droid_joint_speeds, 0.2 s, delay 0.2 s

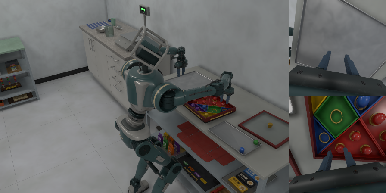R joints 93 17 -106 55 -80 80 22, 603 -149 63, 0 -2 -100, -24 97 -2, 36. L joints 96 49 -94 87 -86 90 139, 519 281 132, 1 0 -100, 98 20 1, 43. Torso joints 338. Base. Camera -672 -1299 1118, 40 76 -52, 87 -49 -5

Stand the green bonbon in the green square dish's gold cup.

[0.07, 0.65, -0.04, 0.51, -0.09, -0.03, -0.13, 0.67, 0.00, 0.01, 0.00, 0.00, 0.00, 0.00, -0.01, 0.61, 0.000, 0.000, 0.000, 0.00]
